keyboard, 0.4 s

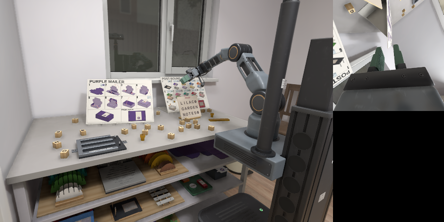R 121 118 1278, -80 49 -36, 17 -38 -91, 26. Base. Camera 1119, 1 26 97, 100 -3 0

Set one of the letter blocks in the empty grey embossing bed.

> a80 f70 w13 i9 e6 l18 z21
